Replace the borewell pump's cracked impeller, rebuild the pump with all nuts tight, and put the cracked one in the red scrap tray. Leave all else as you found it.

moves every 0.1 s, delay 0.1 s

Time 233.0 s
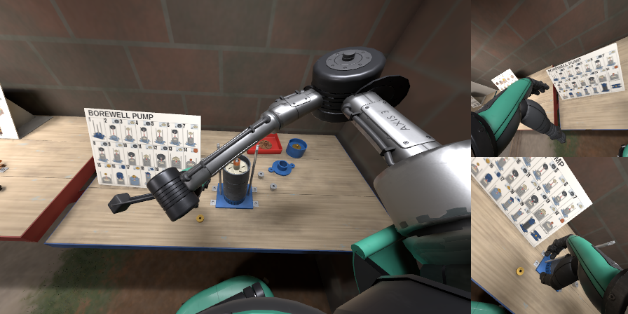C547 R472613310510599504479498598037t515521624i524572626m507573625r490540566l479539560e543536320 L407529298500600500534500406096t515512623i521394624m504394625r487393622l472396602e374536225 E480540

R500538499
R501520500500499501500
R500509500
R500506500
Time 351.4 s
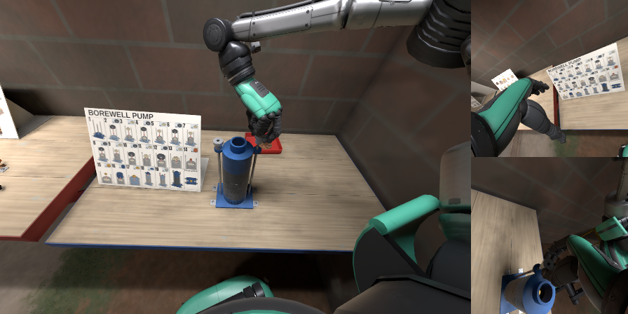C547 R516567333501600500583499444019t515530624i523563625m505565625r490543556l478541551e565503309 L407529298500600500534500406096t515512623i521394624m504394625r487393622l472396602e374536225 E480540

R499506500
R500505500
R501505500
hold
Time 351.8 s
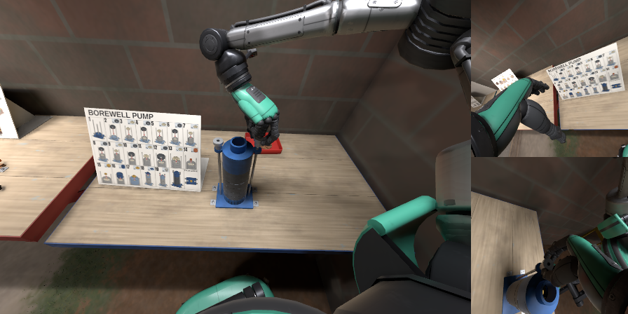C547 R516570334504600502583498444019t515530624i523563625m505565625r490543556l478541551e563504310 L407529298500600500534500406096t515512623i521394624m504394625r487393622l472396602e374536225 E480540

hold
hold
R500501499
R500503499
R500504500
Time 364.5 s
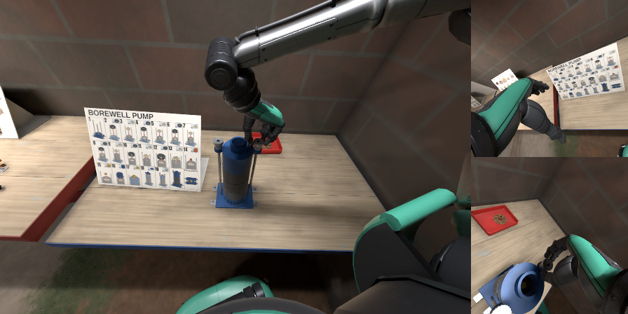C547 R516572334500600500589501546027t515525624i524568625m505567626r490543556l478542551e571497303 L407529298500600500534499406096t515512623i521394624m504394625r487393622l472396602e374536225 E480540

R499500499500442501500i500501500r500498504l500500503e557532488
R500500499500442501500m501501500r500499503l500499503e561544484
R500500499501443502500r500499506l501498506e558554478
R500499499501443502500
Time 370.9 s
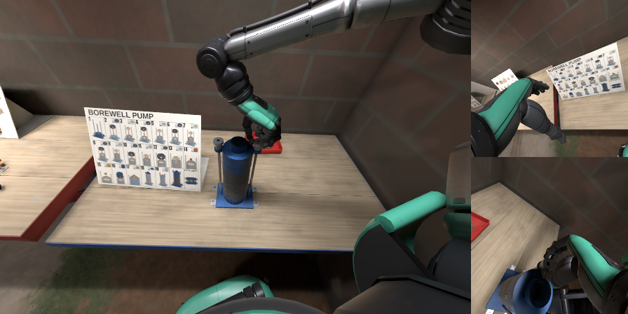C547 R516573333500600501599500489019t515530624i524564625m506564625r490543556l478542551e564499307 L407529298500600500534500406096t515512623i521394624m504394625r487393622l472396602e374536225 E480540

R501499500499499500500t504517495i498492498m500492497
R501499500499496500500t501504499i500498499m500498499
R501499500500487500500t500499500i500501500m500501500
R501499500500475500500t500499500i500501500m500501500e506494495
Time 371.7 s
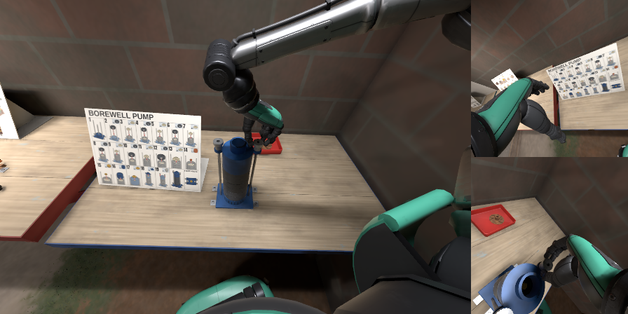C547 R516573333500600500586500551026t515526624i524567625m506567625r490543556l478542551e575498303 L407530298500600500534500406096t515512623i521394624m504394625r487393622l472396602e374536225 E480540

R499500499500442501500e554527487
R499499499500443501500t500499500r500499502l500499501e560544486
R500500499501443501500t500500501i500501500r500500504l501498505
R500500499501443501500r500499504l501497505
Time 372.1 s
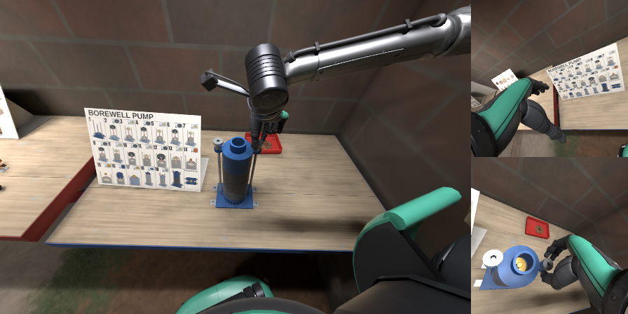C547 R515572333500600499531501595029t515525623i524568625m506569625r490543557l478542551e591507299 L407529298500600500534500406096t515512623i521394624m504394625r487393622l472396602e374536225 E480540

R500499499501443501500r500497504l501499505
R500499500500444501500r500498504l500500503
R500499501500447502500r500499505l500500503
R500499501500449502500
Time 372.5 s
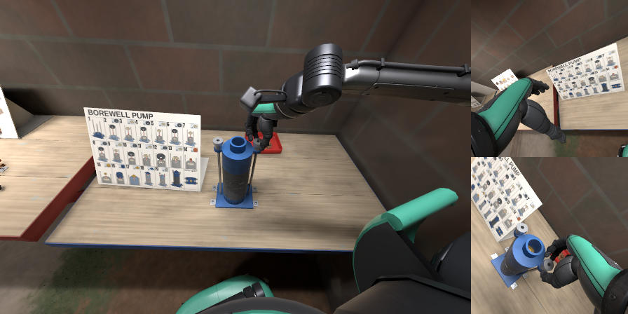C547 R516572333502600500452501588029t515525624i524569625m506569625r490540562l479540557e609526287 L407529298500600500534500406096t515512623i521394624m504394625r487393622l472396602e374536225 E480540

R500499501499450501500
R500499501499450501500
R499499500499449501500i500502501
R500500500500446501500
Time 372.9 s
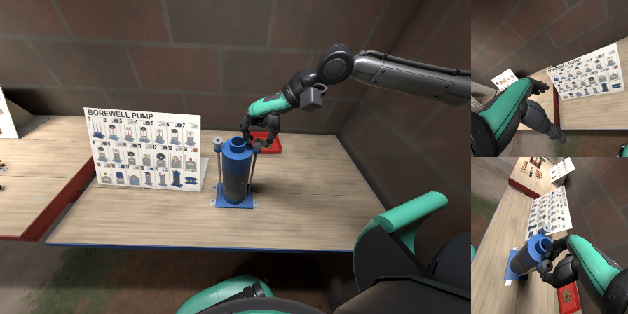C547 R516572333501600500406501533029t515525624i524568625m506569625r490540566l478539559e611530285 L407529298500600500534500406096t515512623i521394624m504394625r487393622l472396602e374536225 E480540

R500500501500443501500
R500500501499442501500
R500500500499442500500m501503501
R500500500499442500500m501503501e458487533
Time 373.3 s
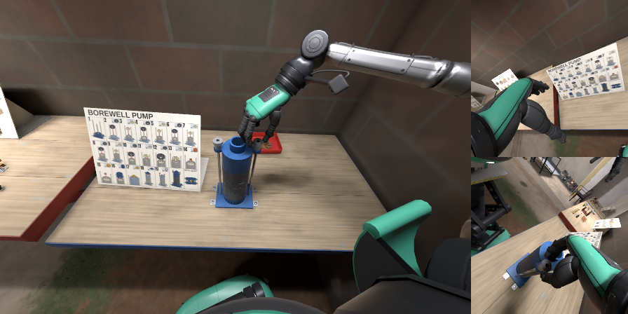C547 R516572333500600501410501456029t515524624i524570626m506568625r490540566l478539559e602525296 L407529298500600500534500406096t515512623i521394624m504394625r487393622l472396602e374536225 E480540

R500500500500442500500m500501500
R500500500500442499500
R501501500500442499500m500499500e457490521
R501501501500442499500
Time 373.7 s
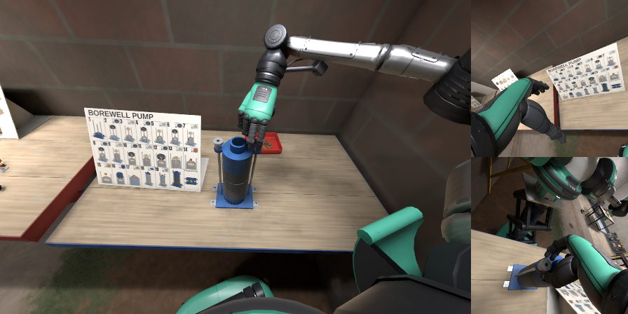C547 R516572333499600501472501404030t515524624i524570626m506570625r490540566l478539559e585522308 L407529298500600500534500406096t515512623i521394624m504394625r487393622l472396602e374536225 E480540

R501500501500442499500e464490512
R500502500500442498500e469487507
R500500500501451498500e476482502
R501499500501472498500
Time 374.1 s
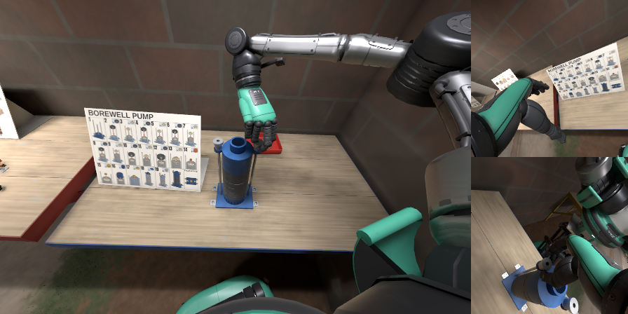C547 R516573333499600499552500414030t515525624i524570626m507569626r490540566l478539559e571517313 L407529298500600500534499406096t515512623i521394624m504394625r487393622l472396602e374536225 E480540

hold
hold
R501500500500500500500
R500500500
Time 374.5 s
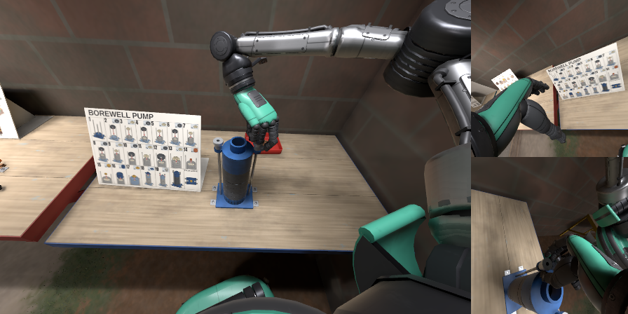C547 R516573333500600500571500430030t515525624i524570626m507569626r490540566l478539559e568514313 L407529298500600500534500406096t515512623i521394624m504394625r487393622l472396602e374536225 E480540

hold
hold
Rt500502500i500497500m500498500
R501500500500502500500t500505500i500493500m500494500
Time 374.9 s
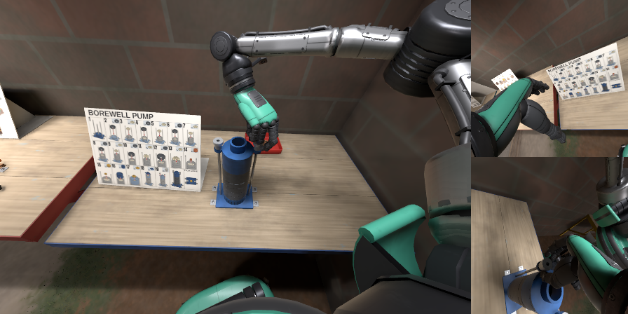C547 R516573333500600500571500430029t515525624i524570626m507569626r490540566l478539559e569515313 L407529298500600500534500406096t515512623i521394624m504394625r487393622l472396602e374536225 E480540

Rt500505500
R500500500500503500500t500505500i500494500m500494500
R500500500500508500500t501506499i499496499m500497499
R500500500500517500500t502517495i498491497m499493496r500500498l500500498
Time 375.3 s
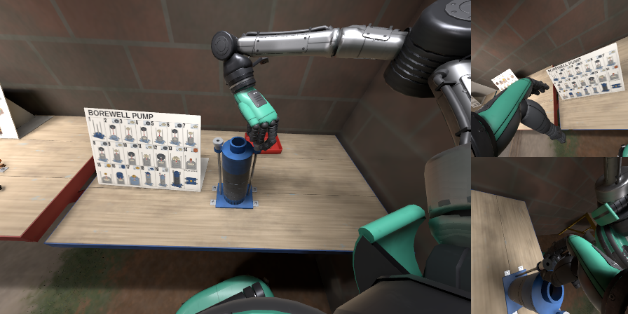C547 R516573333500600500567500425022t515527625i524564626m507565626r490540566l478539559e569515313 L407529298500600500534500406096t515512623i521394624m504394625r487393622l472396602e374536225 E480540

R500500500500533500500t503527490i498487495m499488494r500500497l501500497e510500497
R499500500500548500500t503528489i498486495m499487494r500500497
R500499499500557500500t503528489i498484494m499486494r500500497l501501498e529505491
R500499499500559500500r500500497l500500498
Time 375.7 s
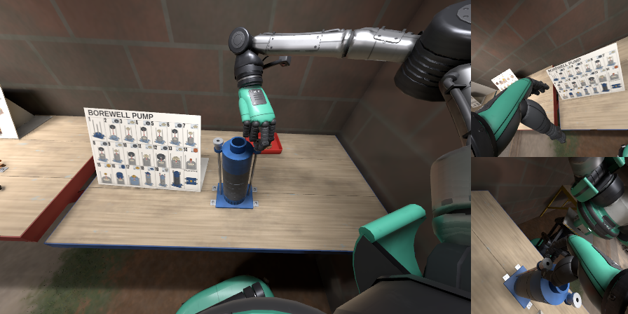C547 R516573333500600500522500402018t515530624i524564626m506564625r490540563l479539556e573515312 L407529298500600500534499406096t515512623i521394624m504394625r487393622l472396602e374536225 E480540

R499499498500558500500r500500497l500500498e540506482
R499499498500558500500r500500497l500500498
R499499498500558500500
R499499498500558500500i496486495m501488495r500501498l500501498
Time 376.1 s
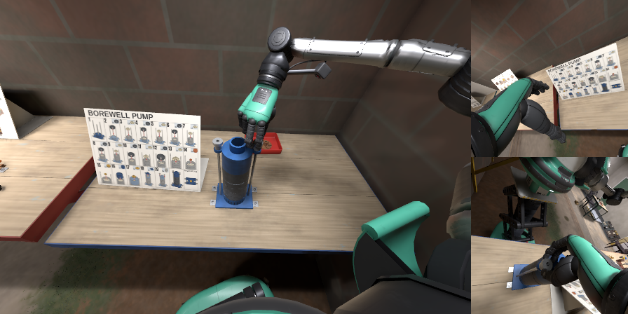C547 R516573333501600500441501419018t515529624i525562625m505562625r490540559l479540554e589518305 L407529298500600500534499406096t515512623i521394624m504394625r487393622l472396602e374536225 E480540

R499499498500558500500
R498499498500558500500
R498500499501556500500m499488495r499501499l500501499
R498500499501554500500
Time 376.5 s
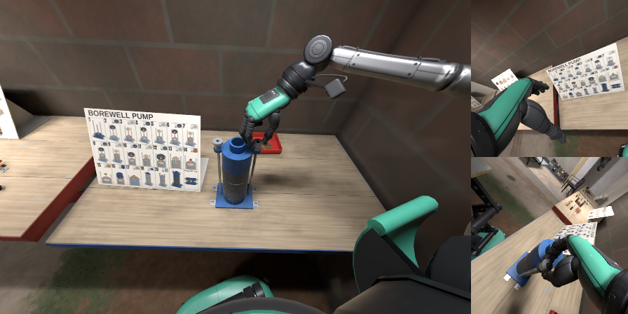C547 R516573333501600500401501489019t513528624i523562625m507562625r490541558l478541552e605525292 L407529298500600500534499406096t515512623i521394624m504394625r487393622l472396602e373536225 E480540

R498500499501552500500t506530489i498487496r500501499l500501499
R498500499500551499500
R498500499500551499500
R499501499501551499500t507529489r500501499
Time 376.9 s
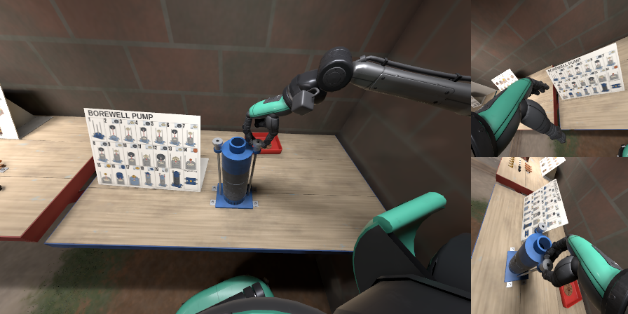C547 R516573333500600499420500560019t513528624i524561625m506563625r490542557l478542551e612531284 L407529298500600500534499406096t515512623i521394624m504394625r487393622l472396602e373536225 E480540

R499501499501552498500
R499501499500555498500t508528490i498488496m499488495r499501499
R499501499500557498500
R500501500501559498500
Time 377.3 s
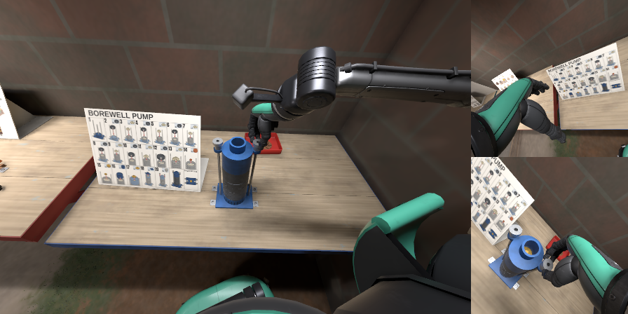C547 R516573333499600499483501599019t513529624i524562626m506563625r490543556l478542551e607525290 L407529298500600500534500406096t515512623i521394624m504394625r487393622l472396602e374536225 E480540

R500501500501559498500e444463534
R500501500500559497500
R500500500499559497500i497485495e444473522
R499501500499558498500e447474514
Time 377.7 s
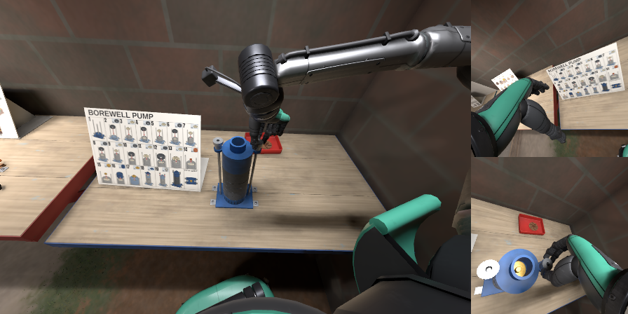C547 R516573333499600500563501578018t516529624i524563626m505563625r489543556l478542551e587511304 L407529298500600500534500406096t515512623i521394624m504394625r487393622l472396602e374536225 E480540

R500500501500558498500t503527489e453475507
R500500500500559498500e458477502
R500500500499552498500e466481499
R500500501499531499500t502528489i498484494
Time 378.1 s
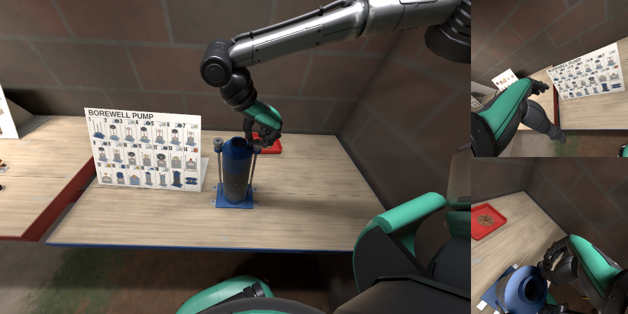C547 R516573333500600500600500498018t517530624i523564626m505563625r490543556l478542551e565499307 L407529298500600500534500406096t515512623i521394624m504394625r487393622l472396602e374536225 E480540

hold
hold
hold
R500500500500499499500t501519494i498489497m501492497
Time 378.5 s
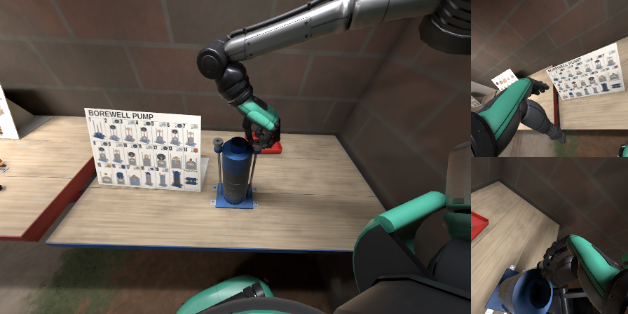C547 R516573333500600500599500489018t516529624i524563626m505563625r489543556l478542551e564499307 L407529298500600500534500406096t515512623i521394624m504394625r487393622l472396602e374536225 E480540

R500499499500496499500t500505499i500497499m500498499
R500499499500487500500t500499500i500501500m500501500
R501499500500475501500t500499500i500501500m499501500e509495494
R501499500500460501500t500499500i499501500m500502500
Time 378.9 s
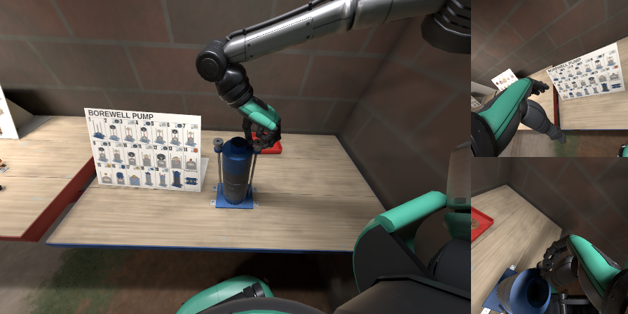C547 R516573333500600500600500501022t516528624i524565626m505564625r489543556l478542551e564499307 L407529298500600500534499406096t515512623i521394624m504394625r487393622l472396602e374536225 E480540

R500499499500449500500t499498500i500502500m500502500
R500499499500444500500t499496500i500505500m500505500r500499502l500499501e535500487
R500500499500443501500t499497500m501504500r501497503l501498505e545511487
R499500499500442501500t499499500i500502499m501502500r500498506l500499503e556531489
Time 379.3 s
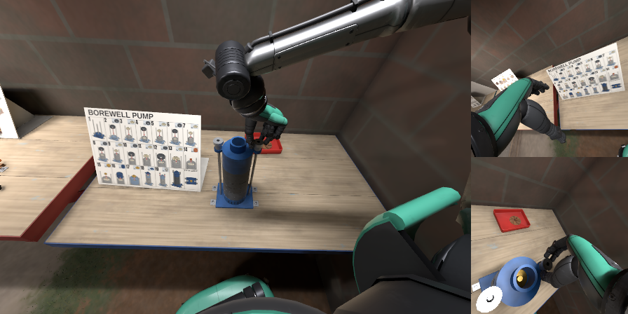C547 R516573333500600500574500567029t516524625i524569626m505568625r490542557l478541552e574497303 L407529298501600500534500406096t515512623i521394624m504394625r487393622l472396602e374536225 E480540

R499500499500442501500r500499504l501499505
R500500500501442501500l501499504e560551478
R500499500501443501500r500500502
R500499499500444501500r500500502l500499502
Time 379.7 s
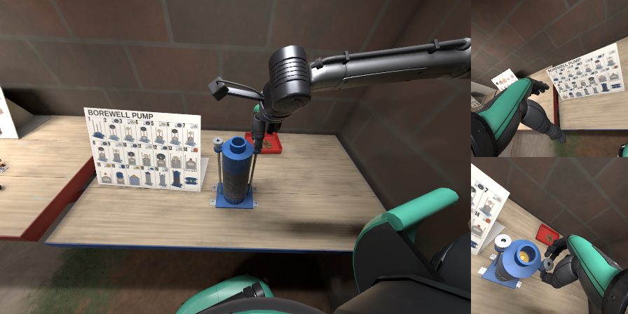C547 R515573333501600500500500600030t515524625i524569625m506569625r490540562l479540557e597512296 L407529298500600500534500406096t515512623i521394624m504394625r487393622l472396602e374536225 E480540

R500499499500445502500r500500502
R500499500500447502500r500500502l500500501
R500499501500449502500r500500502
R500499501500450501500
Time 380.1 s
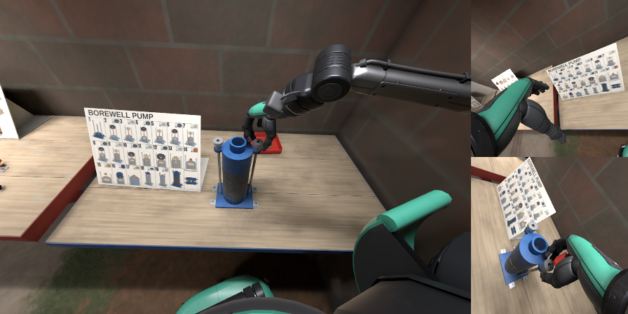C547 R516573333501600501430501571030t515524625i524569625m506569625r490540565l478539559e611529285 L407529298500600500534500406096t515512623i521394624m504394625r487393622l472396602e374536225 E480540

R500500501499450501500
R499500500499448501500
R500500501499446501500i500502501
R500499500500443501500
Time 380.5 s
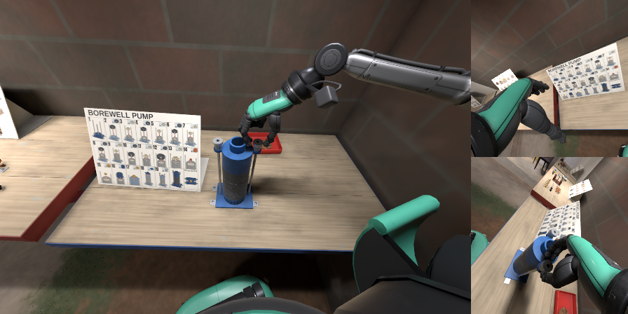C547 R516573333501600500400501506029t515524625i524569625m506567625r490540565l478539559e610529287 L407529298500600500534500406096t515512623i521394624m504394625r487393622l472396602e374536225 E480540

R500500500500442501500m501503501e468485533
R500501500499442500500i500499500
R500501501499442499500m500503501
R500500500500442499500m500501500e455490531
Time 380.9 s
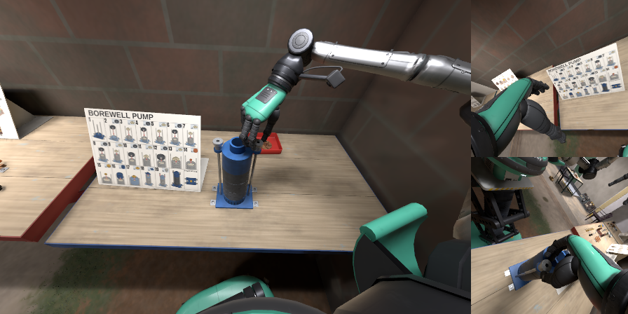C547 R516573333500600501428500431030t515524625i524569626m507570626r490540565l478539559e598524299 L407529298500600500534500406096t515512623i521394624m504394625r487393622l472396602e374536225 E480540

R500500500500442500500
R501500500500442499500m500499500e457487520
R501501500500442499500m500499500
R501500501501442499500e465491512
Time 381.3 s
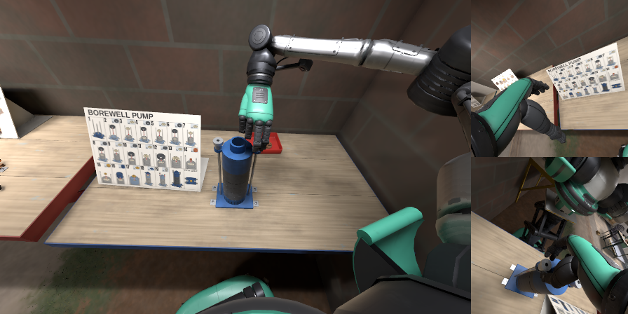C547 R516573333499600500502500400030t515524625i524569626m507570626r490540565l478539559e581520310 L407529298500600500534500406096t515512623i521394624m504394625r487393622l472396602e374536225 E480540

R501501500500442498500e471489507
R501500500501450498500e478484502
R501500500501472498500
hold
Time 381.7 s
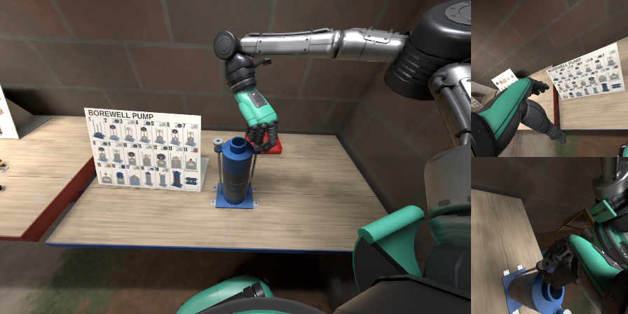C547 R516573333499600500569501428030t515524625i524569626m507569626r490540565l478539559e570516313 L407529298500600500534499406096t515512623i521394624m504394625r487393622l472396602e374536225 E480540

R501500501500499499500
hold
hold
R500499500500501500500t500505500i500495500m500495500
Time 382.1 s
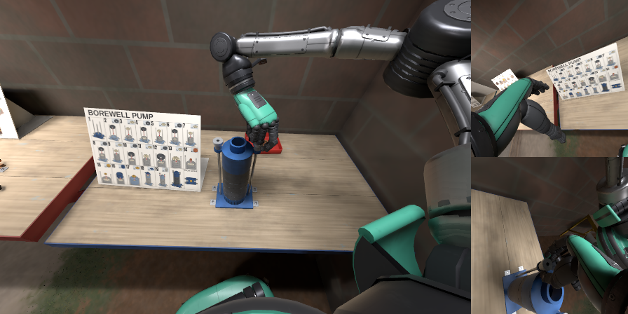C547 R516573333500600500571500430030t515524625i524569626m507569626r490540565l478539559e568515313 L407529298500600500534500406096t515512623i521394624m504394625r487393622l472396602e374536225 E480540

R500499500500502500500i500494500m500494500
R500500500500502500500t500505500i500494500m500494500
R500500500500503500500t500505499i500497499m500498499
R500500500501509500500t502516495i499492497m499493496r500501498l501500498
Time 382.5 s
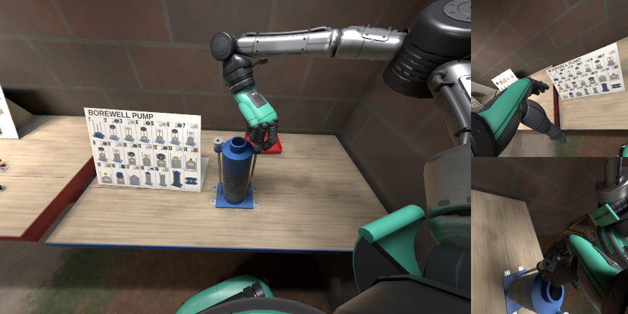C547 R516573333500600500570500428023t515527625i524565626m507565626r490540565l478539559e569515314 L407529298500600500534500406096t515512623i521394624m504394625r487393622l472396602e374536225 E480540

R500500500500517500500t503526491i498488496m499489495r500500497
R500500499500533500500t504528489i498486495m499487494r500500497l501500497e511501497
R500500499500548500500t504528490i497485495m500487495r500500497
R500499499500556500500t504527490r500500497l501500498e529503490
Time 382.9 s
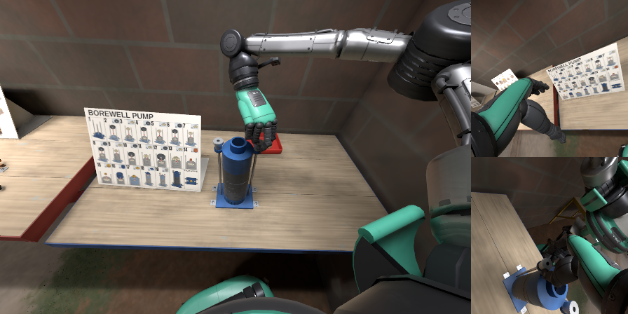C547 R516574333501600501531500405019t514529624i525564625m506563624r490540562l479539556e573516312 L407530298500600500534500406096t515512623i521394624m504394625r487393622l472396602e374536225 E480540

R500499498500558500500r500500497l500500498
R500499498500558500500r500500497l500500498e541505481
R500499498500558501500
R500499498500558501500t505529489m499490496r500501498l500501498
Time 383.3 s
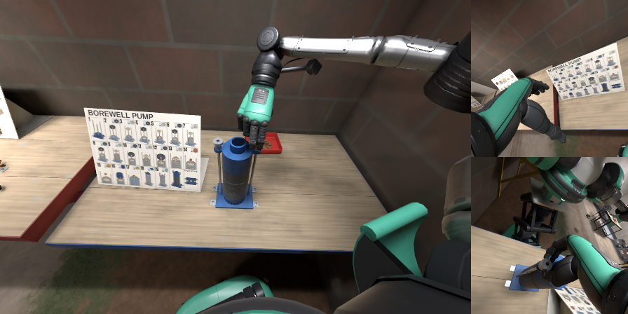C547 R516573333501600500451501413019t514529624i524563625m506562624r490540559l479539554e589518305 L407529298500600499534499406096t515512623i521394624m504394625r487393622l472396602e374536225 E480540

R500499498500559501500
R499499497500559500500
R498500497500558500500r500501499l500501499
R498501498501556500500
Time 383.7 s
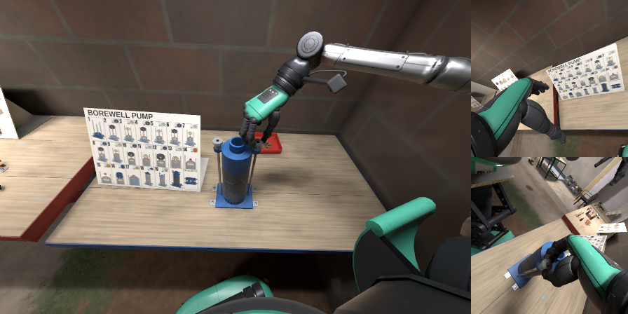C547 R516573333501600500405501469019t512528624i523562625m506563625r490541557l478540552e602523296 L407529298500600500534500406096t515512623i521394624m504394625r487393622l472396602e373536225 E480540

R498501498501554500500
R497501499501552499500t509529489i498488496m500488495r499501499l500501499
R497500499500551499500
R498500498501551500500
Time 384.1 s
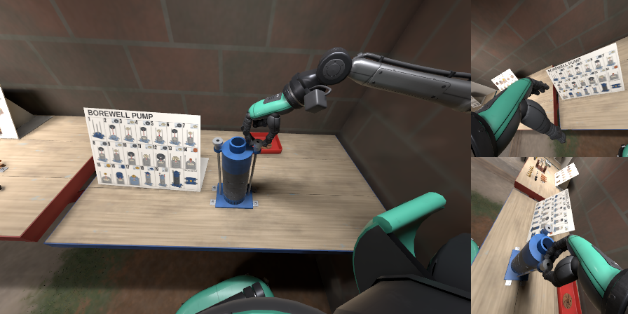C547 R516573333501600500410501544019t511528624i523562625m506563625r490542556l478542551e611530285 L407529298500600500534499406096t515512623i521394624m504394625r487393622l472396602e374536225 E480540

R498501498501551499500
R499501499501552499500
R499501499500555499500
R499501499500557499500
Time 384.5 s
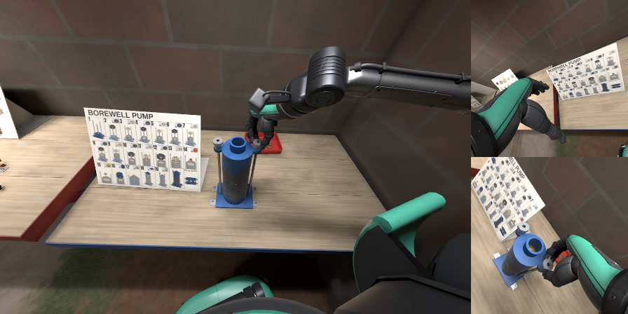C547 R516573333499600499474500596018t512530624i524562625m506564625r490542556l478542551e607525290 L407529298500600500534500406096t515512623i521394624m504394625r487393622l472396602e374536225 E480540

R500501500500558498500t510528489r500501500
R500501500500559497500e443464536
R501501500500559497500
R501500499500559498500e446475522
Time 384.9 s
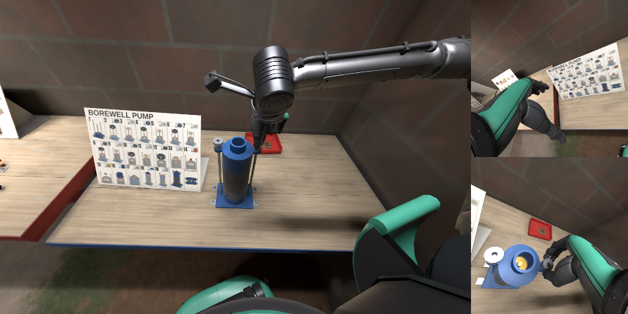C547 R516573333499600500545501590018t512530624i524562625m506564625r490543556l478542551e593515301 L407529298500600500534500406096t515512623i521394624m504394625r487393622l472396602e374536225 E480540

R501501499500559498500e448471512
R501500499500559498500e452471505
R501500499499559498500t512528489i497487495m499486494e458476501
R501500499499552499500e467480498
